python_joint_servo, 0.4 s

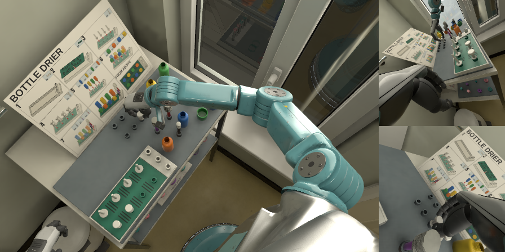R joints 40 40 -40 85 42 -55 13, 571 -276 49, 0 0 -100, 96 27 0, 17, tips 15 29 125, 21 62 125, 4 61 126. L joints 83 44 -102 87 101 -34 -31, 521 165 83, 0 0 -100, -44 90 0, 30, tips 15 -24 125, 21 -69 126, 4 -69 125. Torso joints 317. Base. Camera 216 -3 1035, 18 -31 -93, -85 -53 1
right.servo_j([0.697, 0.696, -0.694, 1.487, 0.737, -0.959, 0.218])
right.gripper.move(0.017)
right.move_thumb(0.015, 0.029, 0.125)
right.move_index(0.021, 0.062, 0.125)
right.move_middle(0.004, 0.061, 0.126)
left.servo_j([1.449, 0.769, -1.780, 1.517, 1.757, -0.598, -0.549])
left.gripper.move(0.030)
left.move_thumb(0.015, -0.024, 0.125)
left.move_index(0.021, -0.069, 0.126)
left.move_middle(0.004, -0.069, 0.125)
torso.move(0.317)
base.move(0.000, 0.000, 0.000)

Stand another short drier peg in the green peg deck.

right.servo_j([0.712, 0.714, -0.685, 1.537, 0.748, -1.007, 0.233])
right.gripper.move(0.001)
right.move_thumb(0.016, 0.036, 0.123)
right.move_middle(0.004, 0.059, 0.125)
left.move_index(0.021, -0.070, 0.126)
